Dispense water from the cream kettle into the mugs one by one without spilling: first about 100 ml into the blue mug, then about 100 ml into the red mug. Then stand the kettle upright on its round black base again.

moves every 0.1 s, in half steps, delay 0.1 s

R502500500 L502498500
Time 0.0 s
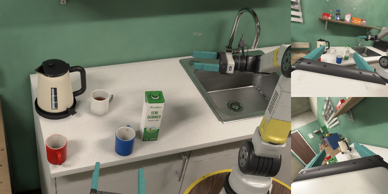C541 R572723573401507509510521597110e640666498 L507721429499507600599511500110e592699341

R494504502500498498500 L502500502498500500500
R482510507502498496495 L504500504494500500500
R460518513504494492500 L504502510490500500500
R435528518504490486496 L504504514484502499500
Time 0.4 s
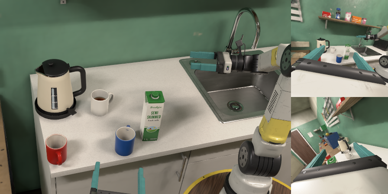C541 R569725574401509507509520598105e640666499 L507721429499510599599510500110e592698342

R417536523507490482500 L503504516480502499500
R409540525509490480494 L503504518478502499500
R407542525509488480500 L503506518476502499500
R407542527507488480495 L503506520474502499500
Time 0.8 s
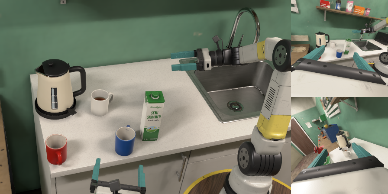C541 R549734579403523499502514599095e637668509 L507723433500526597600510497110e592690349

R409542531507490480500 L505506522474502499500
R411544533509490478494 L503506520474502499500
R411544535509488478500 L503506518474504499500
R411544533509488480496 L503506520472504499500
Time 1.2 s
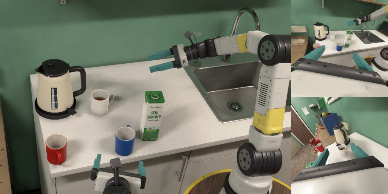C541 R529744587408538491494509599084e631673524 L507724438502545589599508494110e592681361

R411544531509490480500 L503504520472502499500
R409542527509490480500 L505504518474502497500
R407540521509490480500 L503506516474502497500
R405540517509490482500 L503506518474502499500
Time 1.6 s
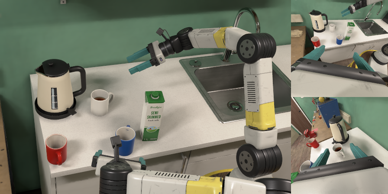C541 R508754593416553485486504599080e618682539 L507726442504563578599505491110e591674373

R404540509509492482500 L503504516474502499500
R404540503507492482497 L504504514476502499500
R406538495507490484497 L504504514478502499500
R414536491509492484500 L504502512480502499500
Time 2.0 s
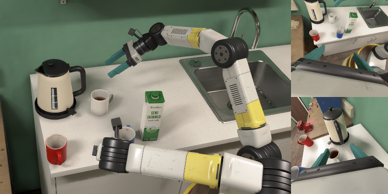C541 R486763595426564482478502598080e599693546 L507727446506576564599502489110e590671382

R432530490506494486500 L504500508484502499500
R456524488504494490500 L504500504490502500500
R480514493 L504500502494502500500
hold
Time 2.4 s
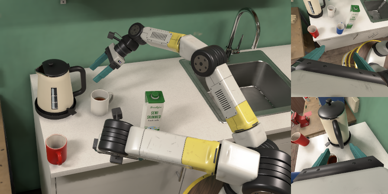C541 R472770593433572480472501596077e583705547 L507727448507583556599501487110e589669387

R502498500502500500500 L504500500
hold
hold
R502498498
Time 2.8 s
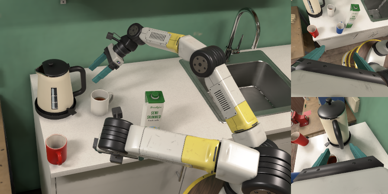C541 R472770593433572481473500596077e582706547 L507728448507583555599500487110e588669388

L504498498
R504496496 L506496498
hold
hold
hold
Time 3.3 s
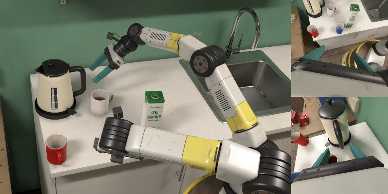C541 R472770593433572481473500596077e582705547 L508727448507583555599500487110e589669388

R494508496
R484520493
R470534489
R459544485
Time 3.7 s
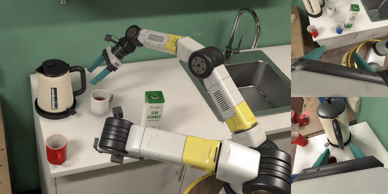C541 R469773592433572481473500596077e580707547 L508727448507583555599500487110e589669388

R453550484
R455550484
R460544487
R468534489
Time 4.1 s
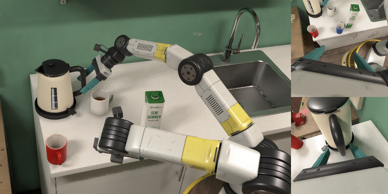C541 R459784589434572481472500596077e572716547 L508727448507583555599500487110e589669388

R478524491500502502500
R484518493
R488514494
R490512496500500500500
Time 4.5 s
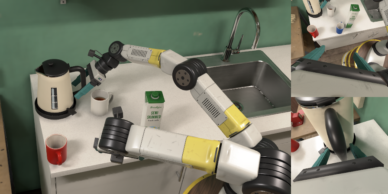C541 R453790587433572481473500596077e568722547 L508727448507583555599500487110e589669387

R494504498
hold
hold
R504498500500500500460
R504498500500500500460
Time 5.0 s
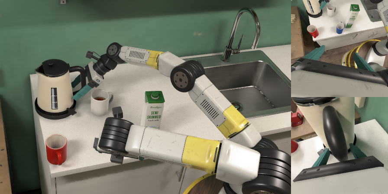C541 R452791587433572481473500596077e566724547 L508727448507583555599500487110e589669387

R502500498500500500460
R502498498
hold
R504498498500500500460
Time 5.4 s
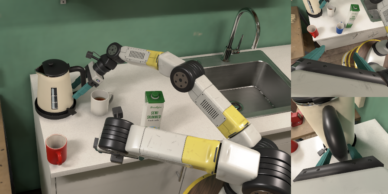C541 R452792587433572481473500596050e566725547 L508727448507583555599500487110e589669388

R502498498500500500460
hold
hold
hold
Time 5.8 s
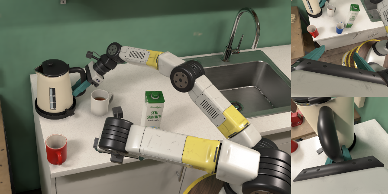C541 R452791587433572481473500596023e566725547 L508727448507583555599500487110e589669388

hold
hold
R502492498
R502484498
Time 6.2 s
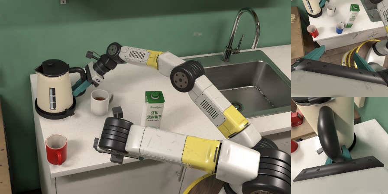C541 R452791587433572481473500596023e566725547 L508727448507583555599500487110e589669388

R504470498
R504456498
R498448498
R498442500
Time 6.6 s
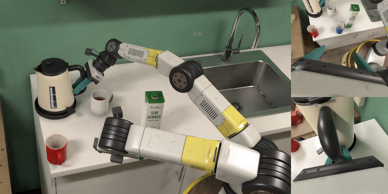C541 R453787587436575482473500596023e565724545 L508727448507583555599500487110e589669387

R502454502
R502466502
R502482498
hold
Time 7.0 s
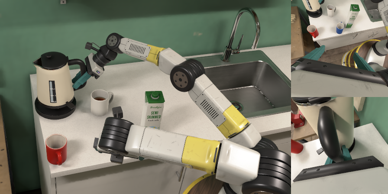C541 R453781587436574482473500596023e566722545 L508727448507583555599500487110e589669387

hold
R500488500498500510500
R502488498498500512500
R506484492498496510500
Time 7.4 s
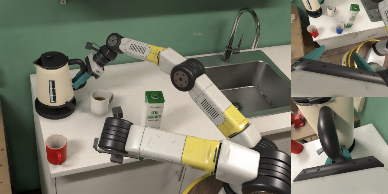C541 R452781587435573482473500596023e566721545 L508727448507583555599500487110e589669387

R509480484498492504500
R515476471500488500500 L504500498
R521472459502482500500
R530462449504476496500
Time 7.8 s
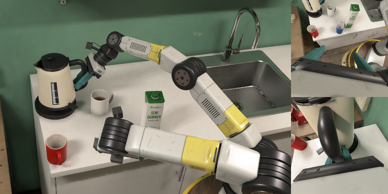C541 R455778582439576478466500594023e567719544 L508727448507583555599500487110e589669387

R536460443506472492500
R538464441506470492500
R540466445508470494500
R540468453508472494500
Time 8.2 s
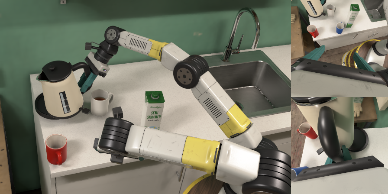C541 R463772570453584471445499584023e567713539 L508727448507583555599500487110e589669387

R540468457508470492500
R539474461510470492500
R535474465510470494500
R535474471510470496500
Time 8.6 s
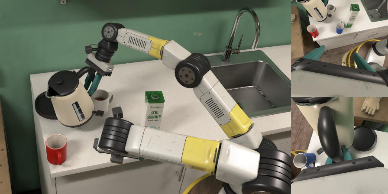C541 R471767561469591472427496568023e567708534 L508727448507583555599500487110e589669387

R533476477510470496500
R531476481510470496500
R527478483510470496500
R524478487510470496500
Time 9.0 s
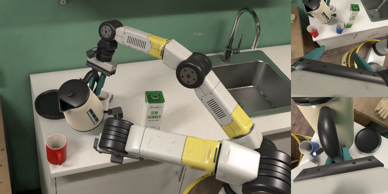C541 R478764556482596477412495548023e567704529 L508727448507583555599500487110e589669387

R522478489510470498500
R518478491508470500500
R516478493508470498500
R512478494510470498500
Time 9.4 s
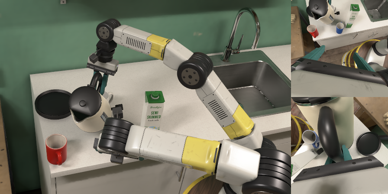C541 R482761554491599486403494524023e567701524 L508727448507583555599500487110e589669387

R508478494510468500500
R506478494508468502500
R504478494508470502500 L504498500
R500478494508470500500
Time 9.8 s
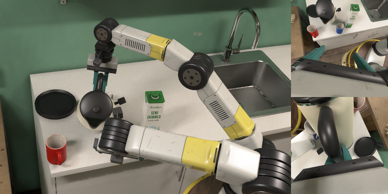C541 R483758554494600496400494498023e567699521 L508727448507583555599500487110e589669387

R496478494508468500500
R494480494508468502500
R492478492508468504500
R490478490508468504500
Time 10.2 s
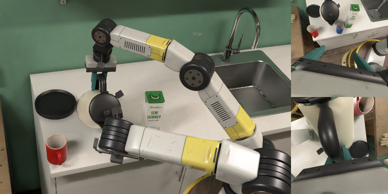C541 R481755553493600506404495472023e568696517 L508727448507583555599500487110e589669387

R488480488508468504500
R486480488508468504500
R484482487508470504500
R482484487508470504500
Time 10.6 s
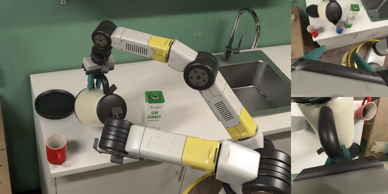C541 R477752551486598513415495448023e570693514 L508727448507583555599500487110e589669387

R484486485508468506500
R484488485508468508500
R486492488508470508500
R488498492510470508500
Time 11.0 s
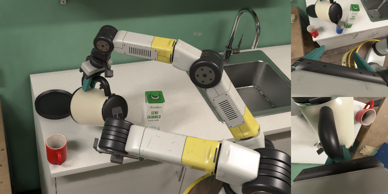C541 R472751548475595518431496428023e573689512 L508727448507583555599500487110e589669387

R490504496510472508500
R496504498508476508500
R500504500506482506500
R504502502504488504500
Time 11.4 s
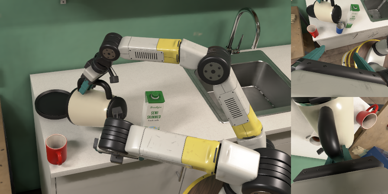C541 R469754548463591520448497415023e579685512 L508727448507583555599500487110e589669387

R504500502500492502500
R504496502500496500500
hold
hold
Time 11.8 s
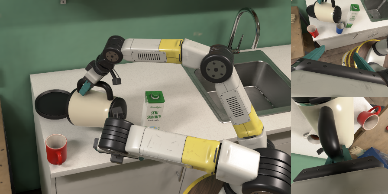C541 R468756549460589520452498412023e581684513 L508727448507583555599500487110e589669387

R506490498498500496500
R506492498498500494500
R504492498
hold
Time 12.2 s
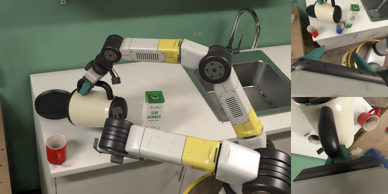C541 R468756548462591519452499412023e580685513 L508727448507583555599500487110e589669387

hold
R506490498500500498500
hold
hold
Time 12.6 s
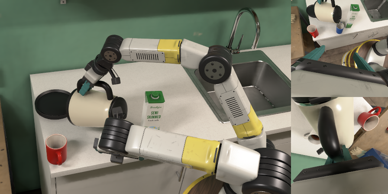C541 R468756548462590520452499412023e580685513 L508727448507583555599500487110e589669387

hold
hold
hold
hold
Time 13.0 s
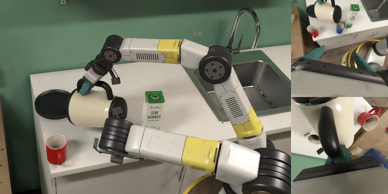C541 R468756548462590520452499412023e580685513 L508727448507583555599500487110e589669387

hold
hold
hold
hold
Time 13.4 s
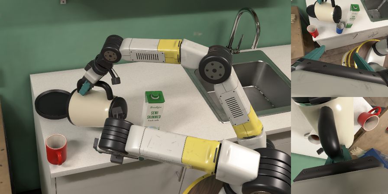C541 R468756548462590520452499412023e580685513 L508727448507583555599500487110e589669387

hold
R508486498500500500500
R510478496502498502500
R512472494504498506500
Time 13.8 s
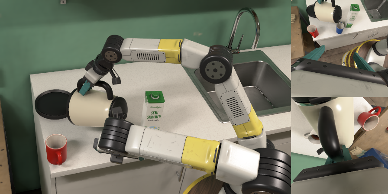C541 R469755548461590520452499412023e581684513 L508727448507583555599500487110e589669387

R514474494504500508500
R514476494504502506500
R512480494502500502500
R508486496500500502500
